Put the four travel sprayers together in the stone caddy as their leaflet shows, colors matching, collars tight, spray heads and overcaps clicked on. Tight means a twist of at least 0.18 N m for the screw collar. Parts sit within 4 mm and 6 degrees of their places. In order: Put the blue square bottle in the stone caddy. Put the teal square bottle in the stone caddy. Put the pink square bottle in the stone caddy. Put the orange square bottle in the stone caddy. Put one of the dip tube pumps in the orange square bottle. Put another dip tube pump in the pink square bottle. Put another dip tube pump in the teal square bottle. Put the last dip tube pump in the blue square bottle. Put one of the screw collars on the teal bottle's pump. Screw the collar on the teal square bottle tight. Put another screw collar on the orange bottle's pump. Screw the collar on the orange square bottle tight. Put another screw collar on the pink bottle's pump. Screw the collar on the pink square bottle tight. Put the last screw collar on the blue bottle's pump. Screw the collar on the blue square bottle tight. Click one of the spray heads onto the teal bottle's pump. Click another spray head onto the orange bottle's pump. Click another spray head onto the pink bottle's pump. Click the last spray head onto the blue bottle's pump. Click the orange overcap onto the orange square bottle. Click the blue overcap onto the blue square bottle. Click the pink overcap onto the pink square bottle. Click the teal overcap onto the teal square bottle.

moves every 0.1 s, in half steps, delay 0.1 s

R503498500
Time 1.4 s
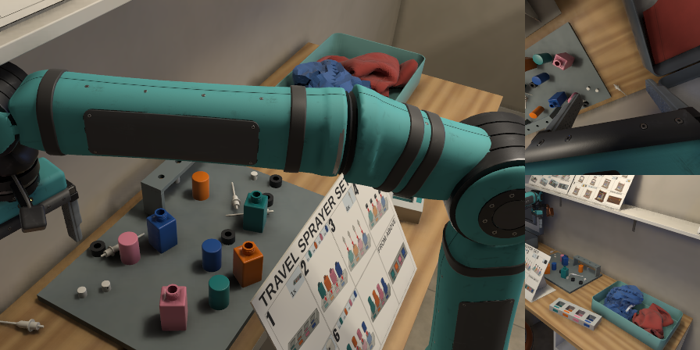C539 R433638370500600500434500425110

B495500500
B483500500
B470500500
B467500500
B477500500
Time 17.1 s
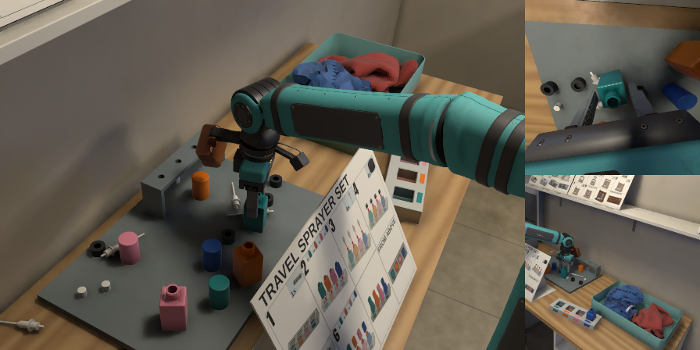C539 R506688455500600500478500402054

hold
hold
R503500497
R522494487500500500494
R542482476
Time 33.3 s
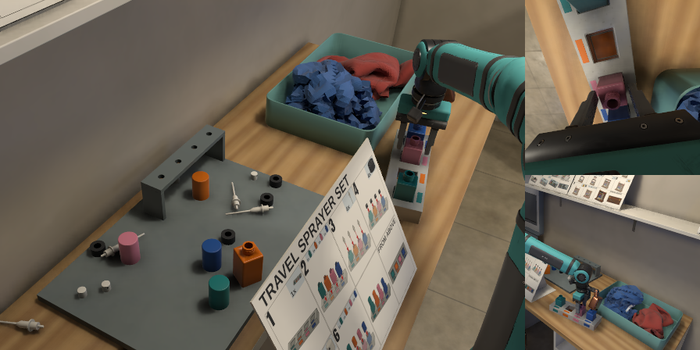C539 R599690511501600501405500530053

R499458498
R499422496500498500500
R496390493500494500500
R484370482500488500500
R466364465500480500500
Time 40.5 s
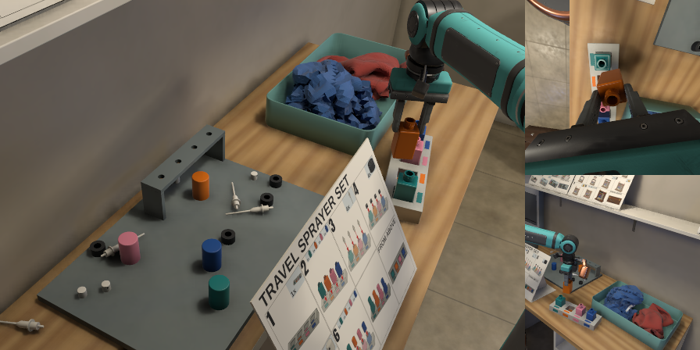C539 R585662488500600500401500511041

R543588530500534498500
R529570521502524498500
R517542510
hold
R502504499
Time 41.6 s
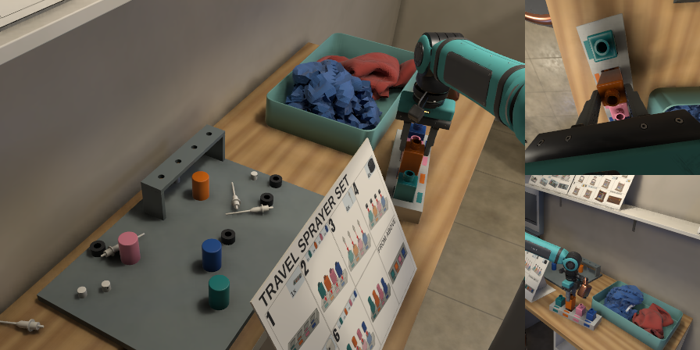C539 R593679494500600500405500531041

R499522498
R499524498
R499526498
R501526496
R501524496
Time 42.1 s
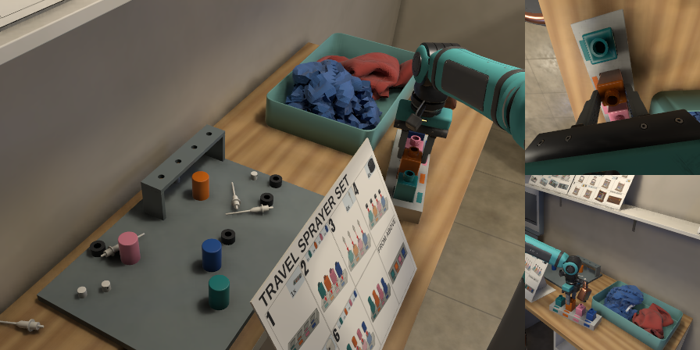C539 R593684494500600500405500531041

R501518497
R499510498
R499504498
hold
hold
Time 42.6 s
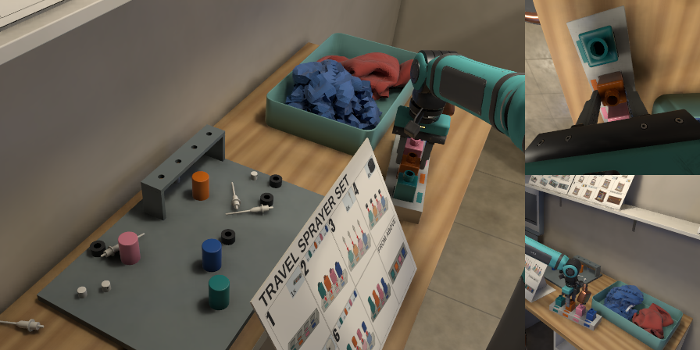C539 R593688494500600500405500531041

R501498497500500500512
hold
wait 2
R499494498
R499472498
R499444498
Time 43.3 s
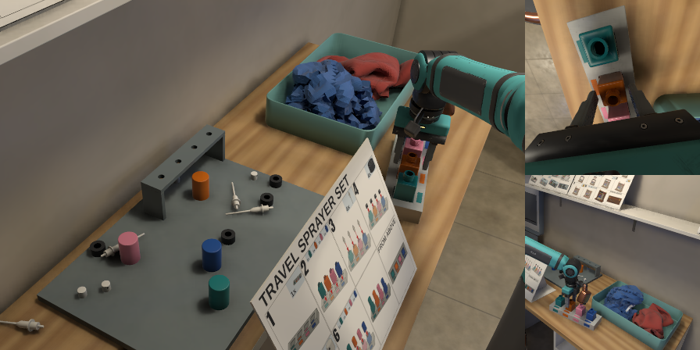C539 R593688494500600500405500531053

R499406496
R494380494502498499500
R465382476502488499500
R428404454500478500500
R394438435500468500500
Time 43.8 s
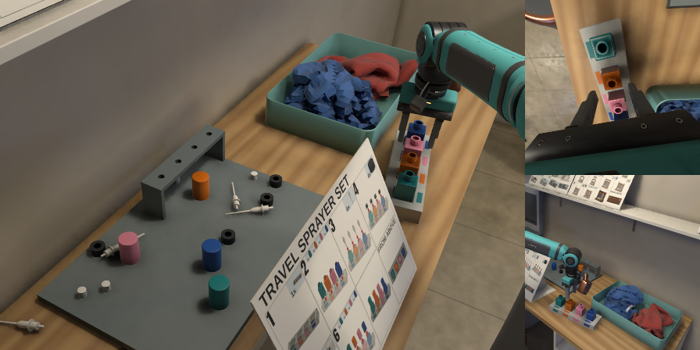C539 R592670493500600501404500529053

R376464424500462500500
R367484419500458500500
R367494418500454500495
R367498419498450502500
R367500419498448502496
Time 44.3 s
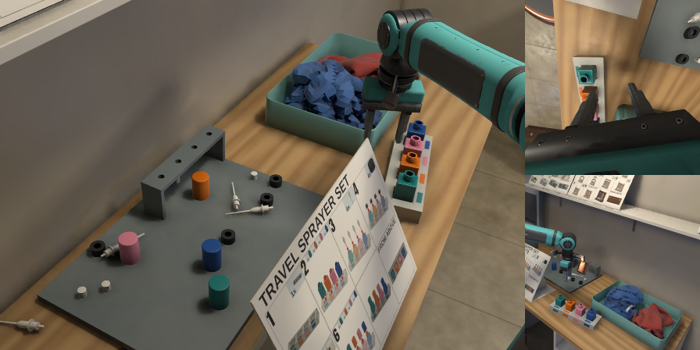C539 R567662479501600501400501503048

R367500419498446502500
R368500420500444502497
R369500419500442502500
R371500420499440502496
R370500419499440502500
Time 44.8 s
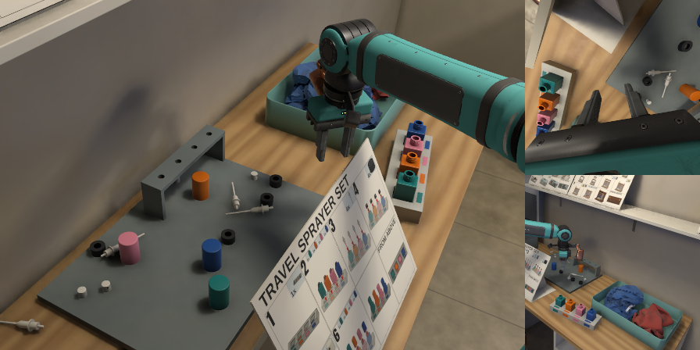C539 R540662463500600501406501465041

R370500420499442502497
R370500421499442502500
R369500422500442503500
R367500422502442507500
R367500421506444511500
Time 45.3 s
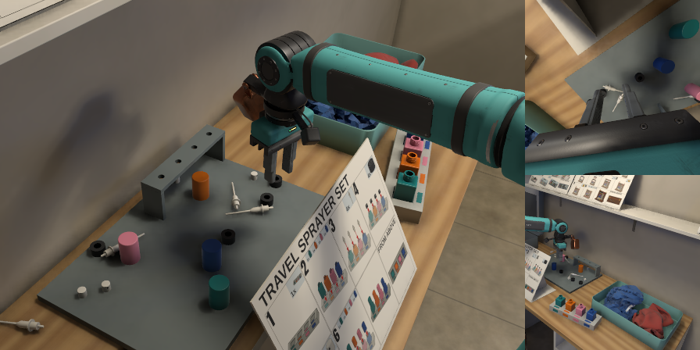C539 R513662447500600501429501429034

R364498422507448515500
R362498421507450517497
R361500421507454522500
R360500419507456524500
R359498418506460526500
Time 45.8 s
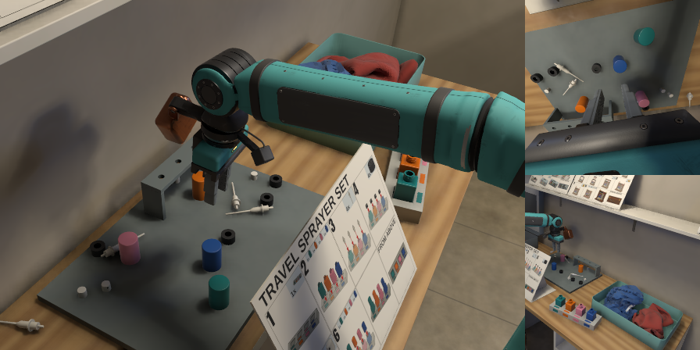C539 R484662431490599505460501408031

R357498419507466525500
R356498419507476527500
R358500419504488528500
R358506420503494528500
R358516420504498528500
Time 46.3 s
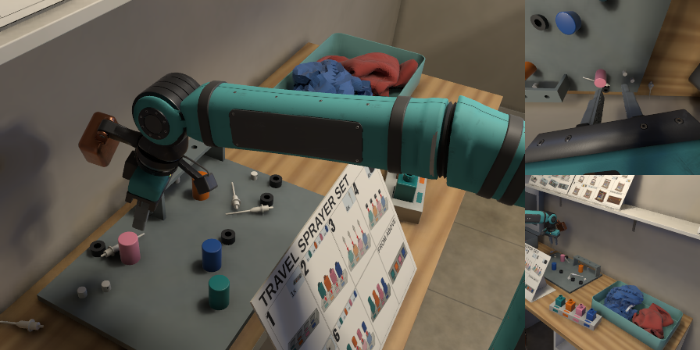C539 R455662414472596506481501402031

R364538424504500528500
R372562429504500528500
R389588439504500526500
R406608446503500523500
R422612456502500519500
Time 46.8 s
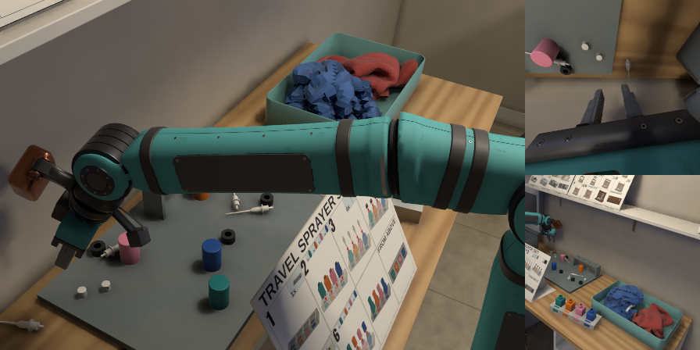C539 R427670399455589509482501402031

R437606463501500517500
R451586472501500513500
R465564479500500509500
R480536487
hold
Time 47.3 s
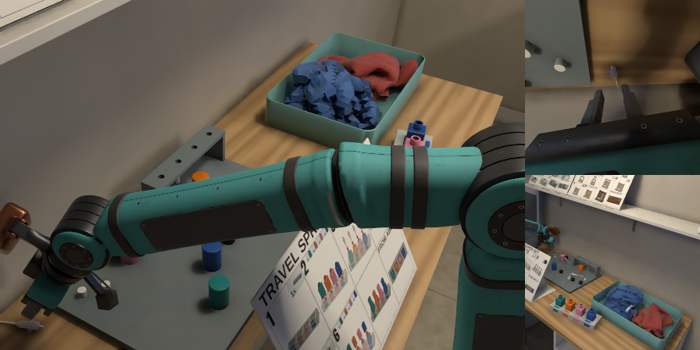C539 R414691392446584510482500402031

R499504498501500502500
hold
hold
hold
R504516500
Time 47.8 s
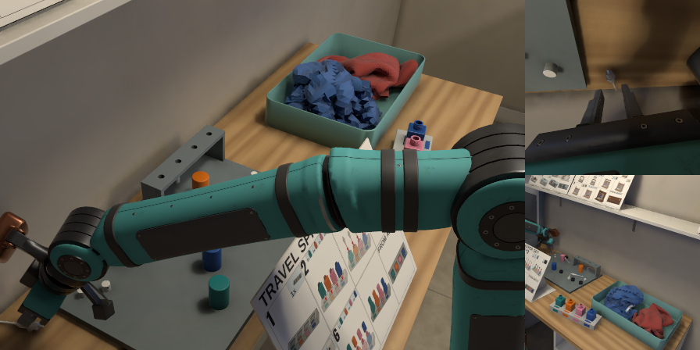C539 R412693391445583510482500402031

R507534501500498500500
R506544499
R504542500
R504532500
R503524501
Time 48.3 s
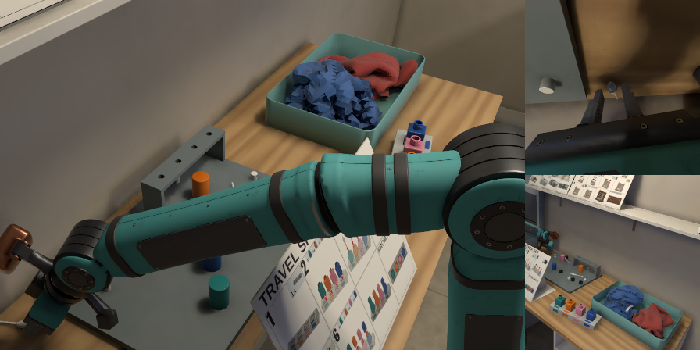C539 R413700391445583510483500402031

R503514501
R502510499500500500477
hold
hold
hold
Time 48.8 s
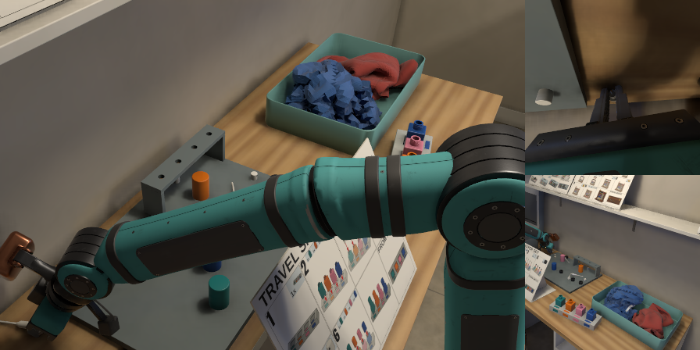C539 R413704391445583510483500402012

R503494501
R503472501500500500496
R504444503
R515410508498500496500
R533392517498500492500
R570402539496500482500
